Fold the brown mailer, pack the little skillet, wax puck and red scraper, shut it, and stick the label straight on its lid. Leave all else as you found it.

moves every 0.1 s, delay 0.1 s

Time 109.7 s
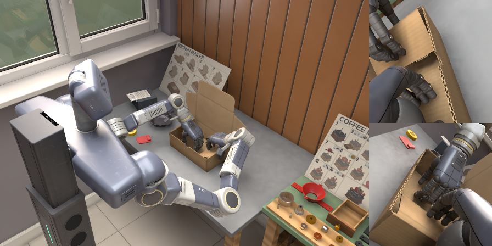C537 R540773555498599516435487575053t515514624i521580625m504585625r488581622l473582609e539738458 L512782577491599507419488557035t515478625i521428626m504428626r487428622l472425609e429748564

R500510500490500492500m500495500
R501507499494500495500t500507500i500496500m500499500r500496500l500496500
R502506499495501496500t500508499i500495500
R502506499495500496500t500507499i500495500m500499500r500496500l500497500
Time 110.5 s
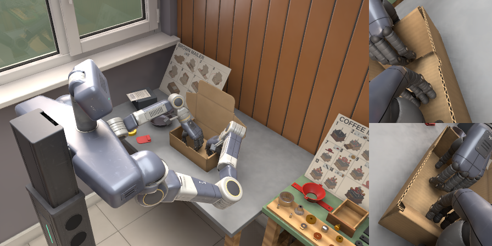C537 R541778554512599500435507575040t515522624i521575625m504579625r488574622l472576609e541734462 L512782577491599507419488557035t515478625i521428626m504428626r487428622l472425609e429748564

R502503497t500504500i500496500r500497500l500497500
R502502497500500501500t500504500i500495500m500497500r500497500l500497500 Li500490501
R502501497501500501500t500504499i500495499r500497500l500497500 Li500490501
R502501498502500502500t500503499i500495499m500497499r500496500l500497500
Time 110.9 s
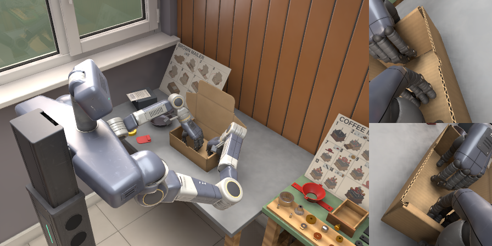C537 R542779553511599501435506576032t515527624i521572625m504575625r488571622l472572609e541735460 L512782577491599507419488557035t515478625i521428626m504428626r487428622l472425609e429748564

R501500498502500502500t500503499i500495499m500497499r500498499l500497500 Li500490501
R502500498502499502500t500503500r500498499
R503500497504499503500i500495499m500498500r500498499
R503500496506499505500t500504499i500494499r500499500 Li500490501
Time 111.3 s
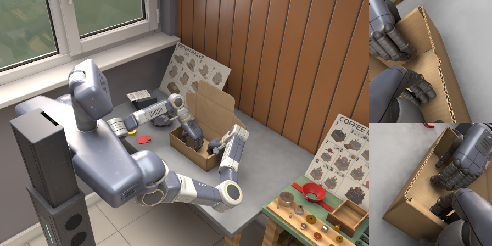C537 R542779552507600505434500575026t515530623i521571625m504572624r488570621l472569609e540737458 L512782577491599507419488557035t515478625i521428625m504428626r487428622l472425609e429748564

R502499497506499505500t500505499i500493499m500498500l500499500
R502498498505500504500t501506499i500492499m500497500l500498500
R502497498504500504500t501506499i500491499r500498499 Li500491501
R502496498503500504500t501507498i500490498m500496499r500497499l500498500
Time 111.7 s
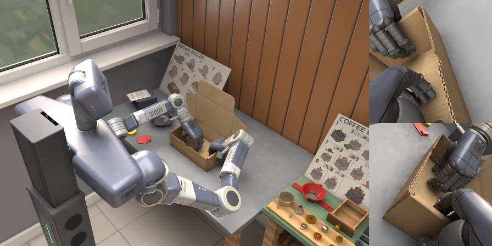C537 R543779552500599513434490574023t516533623i521570626m504571625r488570622l472568609e539740456 L512782577491599507419488557035t515478625i521427625m504429625r487428622l472425609e429748564

R501496498503500503500t501509497i500488497m500495499l500498500 Lm500499500
R501496498504500503500t501510497i499488497m500495499
R502496499504500503500t501511497i499488497
R501495499504501503500t501513496i499488497m500496499l501499500 Li500492501
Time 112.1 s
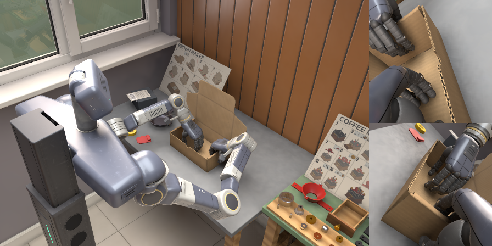C537 R543778551495598518434483573021t516533623i521568625m504569625r488569621l472567609e538741455 L512782577491599507419488557036t515478625i521427625m504428625r487428622l472425609e429748564

R501494499504501503500t501515495i500487497m500495499r500498500
R502494499504500503500t501516495 Li500493502
R501495499503500503500t501518494i500486497m500495499r500498500l500499500
Rt501519493i499485496m500494498r500497499
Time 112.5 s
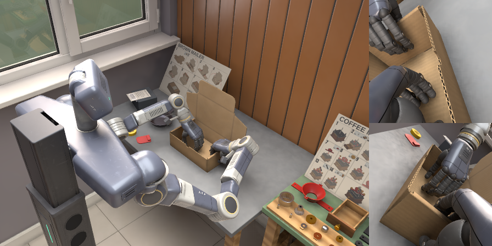C537 R543777551490597523435477572019t516534623i522567626m504568625r488568621l473567609e537743453 L512782577491599507419488557036t515478625i521427626m504428625r487428622l472425609e429748564

Rt502520492i499485495m500494498 Li499493501
Rt502522492i499484495m500493498r500497499l500498500
Li499494501
Rt502524491i499483495m500493498 Li500494501
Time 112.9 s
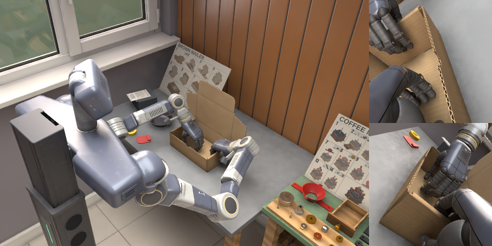C537 R543777551490597523435476572018t515534623i521566626m504567625r487568621l472566609e537743453 L512782577491599507419488557035t515478625i521427626m504428625r487428622l472425609e429748564

Rt503525489i499482494m500492497l500497500
Rt503527488i499481493
Li500494501
Rt503528487i499480493m501491497r501497500l500496499
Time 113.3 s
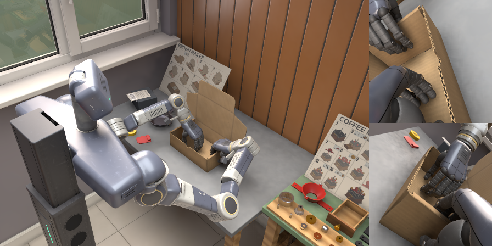C537 R543777551490597523435476572017t515534623i521566626m504567625r487567621l472566610e537743453 L512782577491599507419488557035t515478625i521427626m504428625r487428622l472425609e429748564

Rt503529486i499480493
Rt503530486i499479493r500497499 Li500495501
Rt503531485m500492497r500496499
R500500501499501498500t503526489i499483494m500494498r500497500
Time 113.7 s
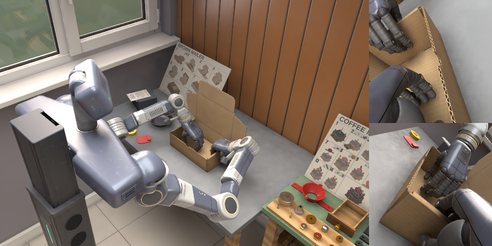C537 R543777551490597523435476572014t516535623i521563625m504565625r488565621l472565609e537743453 L512782577491599507419488557035t515478625i521428625m504428625r487428622l472425609e429748564

R500503501497501496500t502519493i499488496m500497499r500499500l500498500
R499506501495500496500t501514495i499491497m500498499
R499509501494500496500t500511497i499493498m500499500
R500509501496500497500t500509497i499494498m500500501r500500501
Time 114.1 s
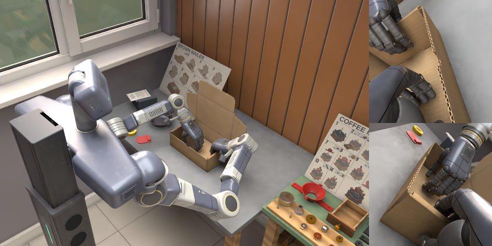C537 R543777551496598518434484574015t516534624i521564625m504565624r488565621l472564609e538741455 L512782577491599507419488557035t515478625i521427625m504428625r487428622l472425609e429748564

Rt500507498i500494499r500501501
Rt499506498i500495499 Li500496501
Rt499505499m500499499r500498499
Rt499504499
hold
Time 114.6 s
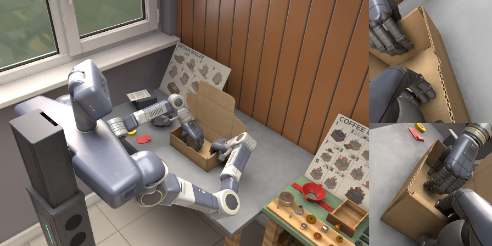C537 R543778551497598517434485574017t516533624i521564626m504566625r488565622l472564609e538741455 L512782577491599507419488557035t515478625i521428625m504428625r487428622l472425609e429748564

R500506499t500507498r500499500
Rt501519493i499489497m500497499
Rt503532485i499482493m500493497r500497499l500498500
Rt504537480i499477491m500490496r500495499
Rl501497499
R499504500500500501500l501497499 Li501496501
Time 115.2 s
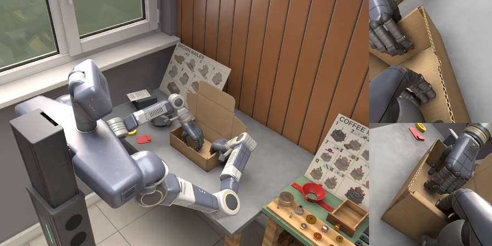C537 R543778551497598517434485574012t515536623i521563625m504564624r487564621l472563609e538741455 L512782577491599507419488557035t515478625i521428625m504428625r487428622l472425609e429748564

R499502500501500502500t504534482i499480492m501493498r501496499
R498500500502500503500t504534482m500493498r500496499l500498500
R498498500503500503500t504530484i499483493 Li500494501
R498496500503500504500
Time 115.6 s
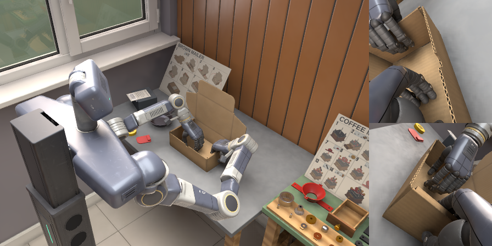C537 R544778551494598520434482573004t515541621i521558624m504560623r488561621l472563609e538742454 L513783577491599507419488557034t515478625i521430625m504428625r487428622l472425609e429748564

R498495500503500504500m501493497r501496499l500496499e501500497
R498495501503501502500 Li500493501
hold
hold
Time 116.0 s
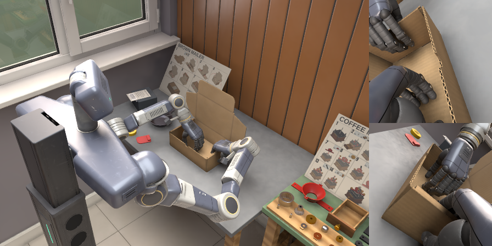C537 R543778551491597523435477573004t515540622i522558624m505560623r488561621l472563609e538743453 L513783577490599507419488557034t515478625i521430625m504428625r487428622l472425609e429748564

Li500492501
hold
Li499492502
hold
Li499491502
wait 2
R498500501502500501500
R498505500502500502500 Li500490502
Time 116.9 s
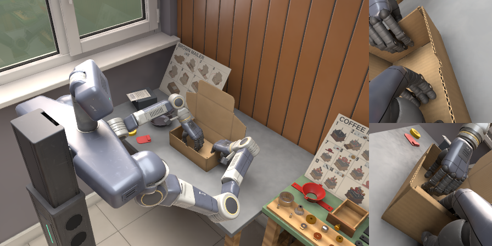C537 R543778551491597523435477572004t515540622i522558624m505560623r488561621l472563609e537743453 L512782577490599507419488557034t515478625i521429625m504428625r487428622l472425609e429748564

R498508500502500502500t505530484r500495498l501495499
R498512500502500502500
R498516500501501502500
R499520500501501502500
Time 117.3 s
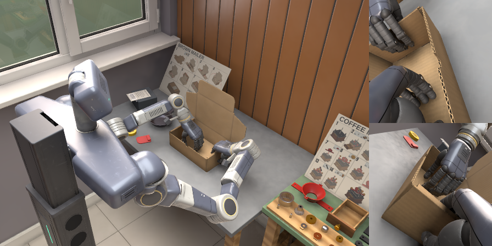C537 R544779551489596527435472571003t515541621i522558624m505560623r488561621l473564609e536744453 L512782577491599507419488557035t515478625i520429626m504428625r487428622l472425609e429748564

R499523500t505530483i498482492l500497499
R498527500500501503500
R498531500500501503500 Li501491501
R498534500500501503500t504529485m500494498r500496499l500497500
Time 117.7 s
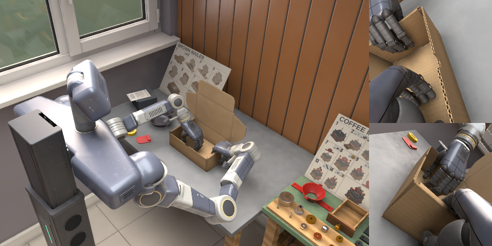C537 R544779551487594530436469570003t515541620i522558624m505560623r488561621l472566609e536746453 L512782577491599508418488557035t515478625i520428626m504428625r487428622l472425609e429748564

R499534500
Li502491501
hold
hold
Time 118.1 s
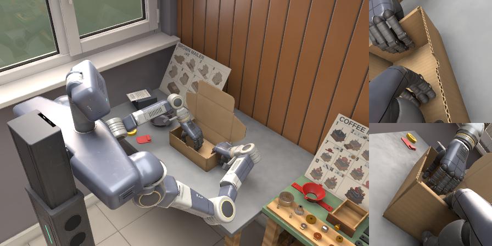C537 R544780551487594531436469570003t515541620i522558624m505560623r487561621l472567609e535746453 L512782577491599508418488556035t515478625i520427626m504428625r487428622l472425609e429748564

Li502492501
R498529500498500502500t504526488i498484494m500495498l501497500 Li502492500
R498524500496500501500t504524490i498486495m500496499 Li502493500
R498519501495501500500t502512495i499493497m500498499r500498499l501499500 L500498499500500503500
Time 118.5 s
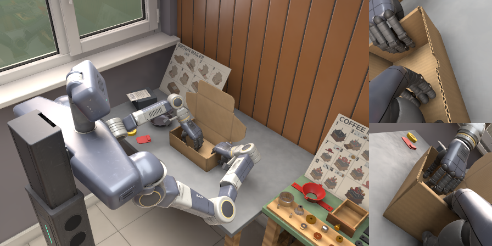C537 R544780551488595530436470570003t515541620i521559624m505560623r487561621l472567609e536746453 L512782577491599508418488556035t515478625i521427625m504428625r487428622l472425609e429748564

R497514501495501499500t500499500i501499500m500499500r500499500l500500499 L500477499500499503500i502493501e503489508
R497508501495500499500t500498500i501500500m500501500r500501500l500502500 L502457499501498501500i501499501e505482512
R497500501495500499500t500497501i501502500m500502500r500502500l500503500 L501450499i499506500
R497483499496501497500t500498500i501503500m500504500r500504500l500504500e508487502 L496451501500500499500i498507500
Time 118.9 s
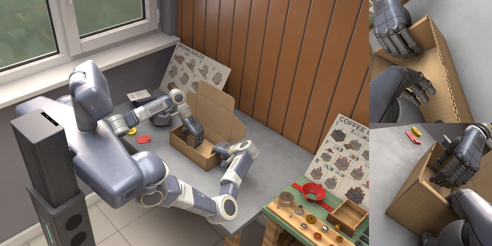C537 R544781552491597523435477572007t515538621i521560625m505561624r487562621l472568609e537744454 L512770577488599508417486555038t515478625i523422626m504428625r487428622l472425609e431742568

R498463498495500496500t500493501i501506500m500507500r500508500l500506500e513478502 L491455508500502498500i499505499
R499451497494500495500t500488502i500509500m500507501r500508500e515472506 L483468519501505497500
R499449498494501495500t500488502m500506501e514470507 L475486531501510496500
R499456492495505497500t500492502i499505501r500503500l501501500e512476499 L471499537501513495500
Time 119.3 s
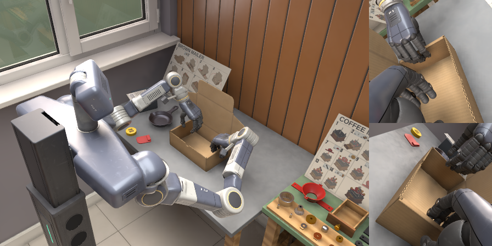C537 R544765551498599515434488574025t515529623i522568625m504569624r487571621l472574609e543733455 L507754583493599510420488559035t515478625i521428625m504428625r487428622l472425609e429736574

R500467480496511498500t500495502m500502501 L471504537501513494500
R501479470497515499500t500497501 L477510529501510496500
R501488466498517501500 L487519516
R501494466499518502500 L494523506500501500500
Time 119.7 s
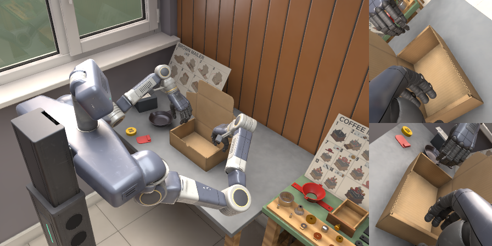C537 R544751541503600509448494585034t514522625i521571626m504572625r487572622l473575609e545731443 L497757598502599511431493572035t515478625i521428625m504428625r487428622l472425609e423736576

R501495467499517502500 L497518501
R501495467498517501500 L499513500
R500495467498517501500 L499513499
R500494468499517502500t501500500e493503471 L499513500
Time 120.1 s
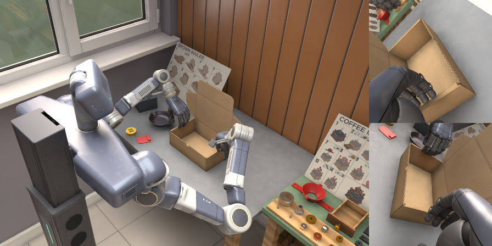C537 R545749526503600507474494596035t514522624i521571626m504572626r487572622l473575609e543735429 L496764599502599511431493572035t515478625i521428625m504428625r487428622l472425609e422740574

R501494468498518502500
R501494467498518501500 L498491500m500501500
R501494467499517501500 L496473501r501500500
R501494467498517501500 L491463502500497499500
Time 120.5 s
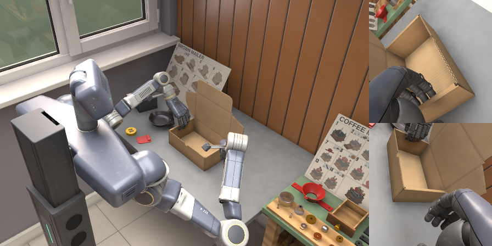C537 R545746511503600504501496600035t515522624i521571626m504572626r487572622l473575609e538737416 L496764599501599511431493572035t515478625i521428625m504428626r487428622l472425609e422738575

R500494467498517501500 L484466499499491499500
R500494467498517501500 L479476496499486500500
R501495467498517501500e489500478 L476487494499484500500
R501495467499517501500e489499479 L476494493498483499500e478516494
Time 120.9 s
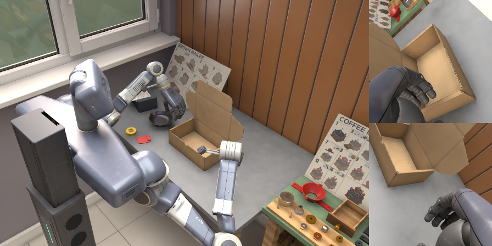C537 R546744496502600502528498596035t515522624i521571626m504572626r487572622l473575609e533738406 L489751598501599511420494560035t515478625i521428625m504428625r488428622l472425609e416740575

R501494467499517501500e488499481 L476495493498482499500
R500495475499513501500 L476495493499482499500
R500498488499506501500 L476496493499483499500e476511494
L476496493498483500500e475508495
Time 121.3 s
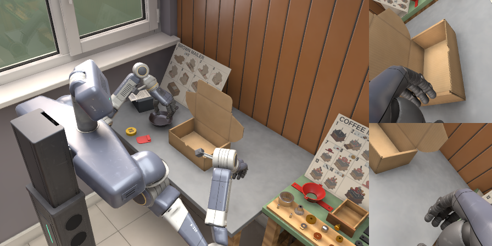C537 R547742484500600501548499587035t515522624i521571626m504572626r487572622l473575609e528738400 L478748595500600509407497536035t515478625i521428625m504428625r488428622l472425609e405747572

R499500501499500500500 L475496493498482500500e478509493
L475495493498482499500e477508493
L476495493498483499500e475505494
L476495492498483499500e475503494
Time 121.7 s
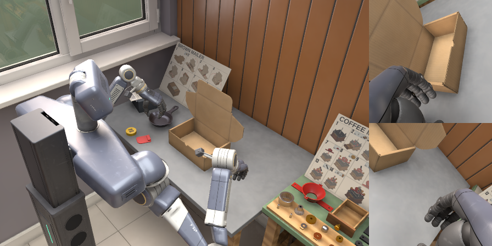C537 R547742484500600500549500587035t515522624i521571626m504572626r487572622l473575609e529738400 L467746592499600506400499509035t515478625i521428625m504428625r488428622l472425609e395750569

L476495492499483500500e475502494
L476495493499483500500e476500494
L476496493498483499500e475500493
L476496493498483499500e475499493
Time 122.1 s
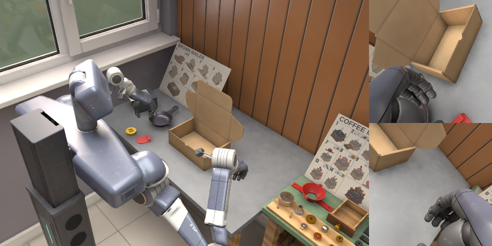C537 R547742484500600500549500587035t515522624i521571626m504572626r487572622l473575609e529738400 L457744589499600504402500482035t515478625i521428625m504428625r488428622l472425609e383751566

L475495493498483499500e476497493
L475494493499482500500e476495493
L476495492499482500500e476494492
L482497494499487500500e482495494
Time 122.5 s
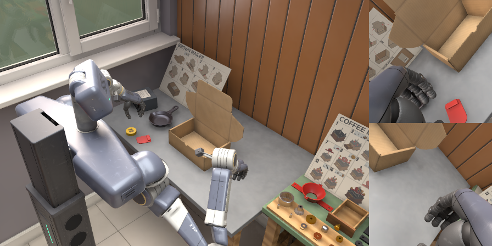C537 R547742484500600500549500587035t515522624i521571626m504572626r487572622l473575609e529738400 L446742586500600501410500456035t515478625i521428625m504428625r488428622l472425609e372749562

L491498497499494500500e492498498
hold
hold
hold
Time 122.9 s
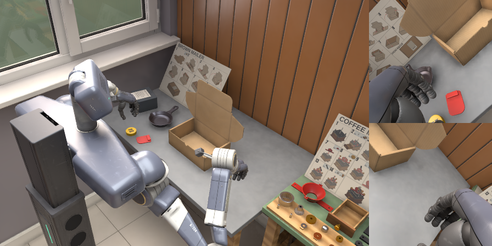C537 R547742484500600500549500587035t515522624i521571626m504572626r487572622l473575609e529738400 L442742584500600500415500448035t515478625i521428625m504428625r488428622l472425609e370749561

hold
L499500500
R499499498 L498500500
hold
hold
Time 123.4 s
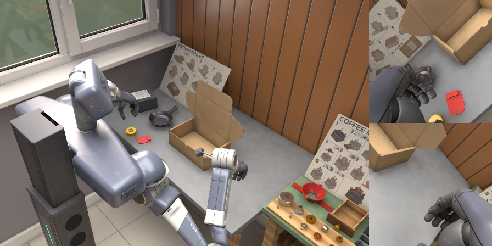C537 R547742484500600500549500587035t515522624i521571626m504572626r487572621l473575609e529738400 L442742585500600500414500448035t515478625i521428625m504428625r488428622l472425609e370749561

hold
B501504497
B503514488
B505528476
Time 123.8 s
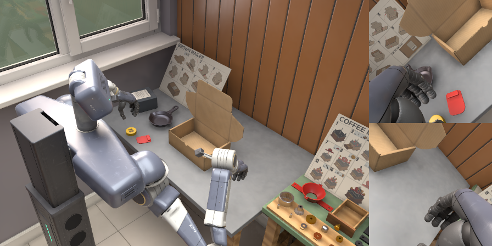C537 R546742483500600500550500587035t515522624i521571626m504572626r487572621l473575609e526738401 L443741586500600501414500450035t515478625i521428625m504428625r488428622l472425609e370749564

B508540465
B511549457
B512554453
B512555452
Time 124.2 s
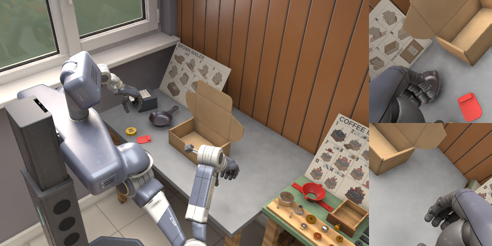C537 R536742487500600499561500580035t515522624i521571626m504572626r487572622l473575609e506738406 L447742602500600500408500461035t515478625i521428625m504428625r488428622l472425609e372749588

B512550455
B510542462
B507531473
B503518485
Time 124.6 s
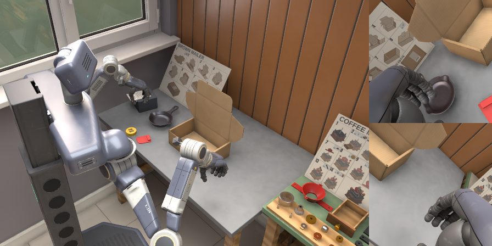C537 R528742491500600499570500572035t515522624i521571626m504572626r487572621l473575609e489738414 L453742615500600500404500472035t515478625i521428625m504428625r488428622l472425609e377749611

L500498496
hold
hold
hold
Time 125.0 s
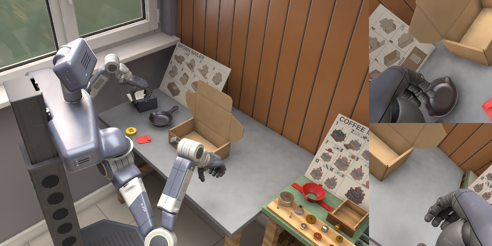C537 R527742490500600500570500571035t515522624i521571626m504572626r487572621l473575609e487738414 L453742615500600501404500473035t515478625i521428625m504428625r488428622l472425609e378749612

hold
hold
R499500499
hold
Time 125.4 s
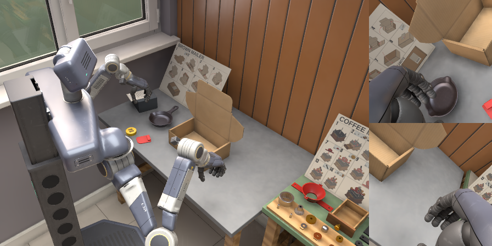C537 R527742491500600499570500571035t515522624i521571626m504572626r487572622l473575609e487738414 L453742615500600500404500473035t515478625i521428625m504428625r488428622l472425609e377749612

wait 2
Lt500501500i499499501
Lt500507501i499491502m500507497r500504498l501501500
Lt500519501i497480501m501522480r500519488l503513497
Lt500528499i495474499m502527460r501531468l506531482
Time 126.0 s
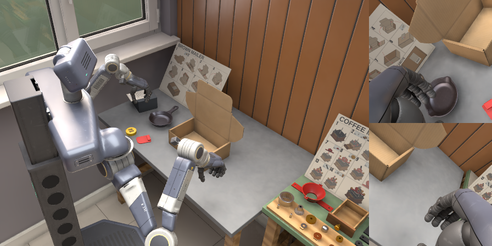C537 R527742491500600500570500571035t515522624i521571626m504572626r487572622l473575609e487738414 L453742615500600500404500473040t515482625i520422627m504433623r488431620l472426609e377749612

Lt500526497i495477496m501518459r502526452l506532464
Lm501505473r501510464l505519459
Lm501500488r500501480l502505473
Lr501499494l500500489
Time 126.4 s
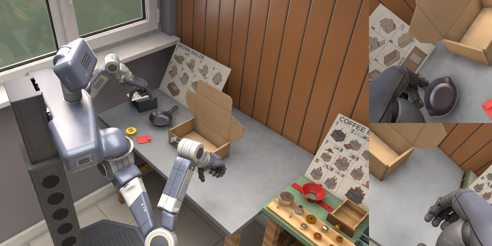C537 R527742491500600500570500571035t515522624i521571626m504572626r487572622l473575609e487738414 L453742615500600500404500473068t515511623i515399625m506456578r490460572l479462568e377749612

Lm500500498r501500496
Ll500500498
hold
Ll500500498
Ll500500498
hold
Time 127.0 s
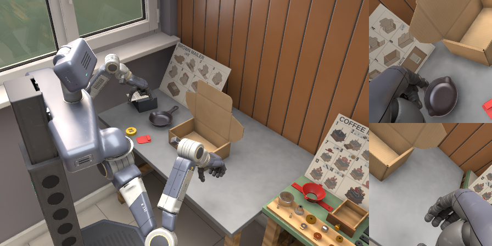C537 R527742491500600500570500571035t515522624i521571626m504572626r487572621l473575609e487738414 L453742615500600500404500473069t515512623i515399625m506456575r491460567l479461560e377749612

hold
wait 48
L509504509499508500500t500496501i500501500e496492505
L519509518497516500500t500491501i500504500e498488509
L522511521496518501500i500503500e507490510
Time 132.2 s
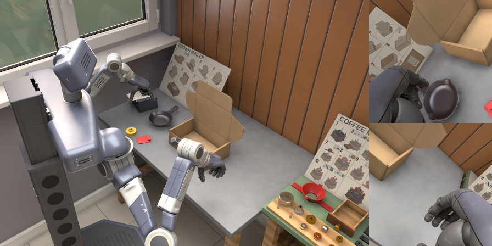C537 R527742491500600500570500571035t515522624i521571626m504572626r487572622l473575609e487738414 L457744619499600498401499485063t515508624i515403626m506456575r491460567l479461560e377746614

L523511520497518501500t500493501i500504499e514492511
L522510520497518500500t500498500i500499499e517491511
L522509520497518500500t500489501i500504500m500500498r500500498l500499499
L522510520497518500500t500497500i500498499m500500499r499500500
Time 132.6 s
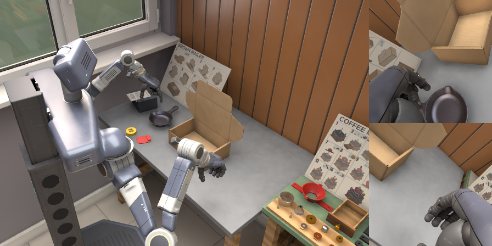C537 R527742491500600500570500571035t515522624i521571626m504572626r487572621l473575609e487738414 L468749628496600493401497513053t515500625i515406626m506456574r491460566l479461560e384741619

L522511520497518500500t500492500i500506499m500500501
L522510520497518500500t500497500i500507499m500500501l500500501
L522510520497518500500t500493500i500510500
L522510521497518500500t500497500i500503500
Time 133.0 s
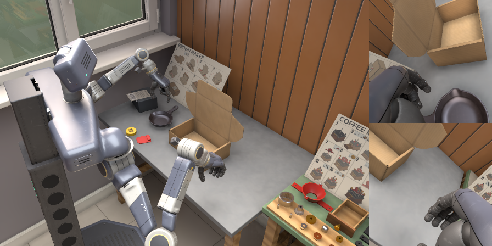C537 R527742491500600500570500571035t515522624i521571626m504572626r487572622l473575609e487738414 L478754637493599489409498541042t515492625i515415625m506456574r490460566l478461560e398734624

L522512520497517500500t501488499i501511499m500500498r500500498l501500498
L519519518497515500500t500499500i500502500m500501500r501500500l501500500
L516524515498513500500t500497500i499505500m500500501
L508516508500508500500t500497500i499504500m500500501r500500501
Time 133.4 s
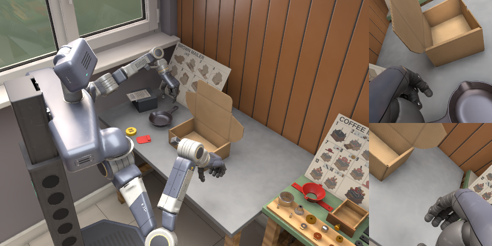C537 R527742491500600500570500571035t515522624i521571626m504572626r487572621l473575609e487738414 L487762645489598486421500562033t515487625i515420625m506457574r490460566l479461559e415725625

Lt500497500
L498500500t500496500
Lt501492499i501509499m500500499r500500499l500500499
L499503500t500498500i500501500m500499500l500501500
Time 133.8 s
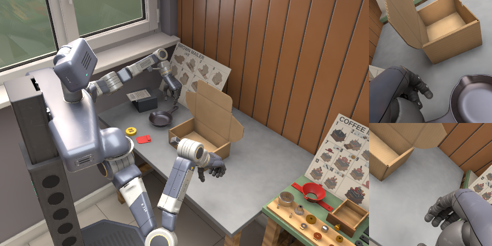C537 R527742491500600500570500571035t515522624i521571626m504572626r487572621l473575609e487738414 L487763646489599487423500563024t515481624i515427625m506457574r490460566l479461560e417724625

L499516500t500489498i501510498m500500499l500500499
L498530500t500502500i500496500m500500501l500500501
L498535500e502509496
L499532499i499494501
